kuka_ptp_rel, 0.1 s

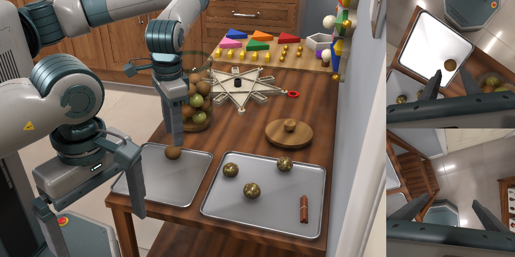R joints 101 41 -86 100 100 -99 76, 605 -221 166, 0 0 -100, -27 -96 0, 128. L joints 101 41 -97 121 97 -85 -52, 507 170 76, 0 0 -100, -75 66 0, 52. Torso joints 580. Base. Camera 925 -511 636, -39 73 -56, 90 44 -5

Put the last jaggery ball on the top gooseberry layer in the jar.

L: PTP_REL {A1 -0.60, A2 0.03, A3 -0.32, A4 0.13, A5 -0.76, A6 0.39, A7 0.11}
